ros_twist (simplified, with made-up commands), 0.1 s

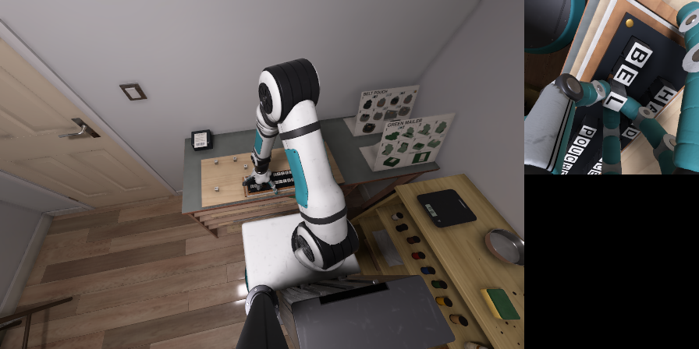R 437 104 892, 0 0 -100, 91 -42 0, 13, tips 0 -15 146, 89 -29 145, 9 13 147, -8 11 146, -91 -30 145. Base. Head -10 60. Camera 8 176 1747, 49 -9 -87, -17 -98 0

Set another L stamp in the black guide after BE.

twist: {linear: {x: 0.012, y: 0.008, z: -0.010}, angular: {x: 0.00, y: 0.00, z: 0.09}}
gripper: {position: 0.000}
thumb: {thumb_x: 0.000, thumb_y: 0.000, thumb_z: 0.000}
index: {index_x: 0.000, index_y: 0.000, index_z: 0.000}
middle: {middle_x: 0.000, middle_y: 0.000, middle_z: 0.000}
ring: {ring_x: 0.000, ring_y: 0.000, ring_z: 0.000}
little: {little_x: 0.000, little_y: 0.000, little_z: 0.000}
cmd_vel: {linear: {x: 0.000, y: 0.000}, angular: {z: 0.00}}
head: {pan: 0.00, tilt: 0.00}
